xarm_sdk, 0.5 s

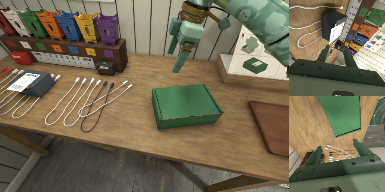R 530 -97 233, -1 21 -98, -100 -1 0, 99. L 491 582 134, 75 -51 -42, 44 -9 90, 46. Base. Head 0 49. Camera 162 0 467, 66 0 -75, 0 -100 0
right.set_servo_cartesian([530.3, -97.4, 233.1, 179.8, 11.9, -89.4])
right.set_gripper_position(764)
left.set_servo_cartesian([491.4, 582.3, 134.0, 114.9, 9.0, 60.0])
left.set_gripper_position(354)
base.move(0.0, 0.0, 0.0)
head.move(-0.1, 48.8)

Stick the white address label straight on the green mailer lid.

right.set_servo_cartesian([530.2, -97.6, 233.2, 179.8, 11.8, -89.4])
left.set_servo_cartesian([491.4, 592.6, 118.9, 114.8, 9.0, 59.9])
base.move(0.1, 0.1, 0.0)
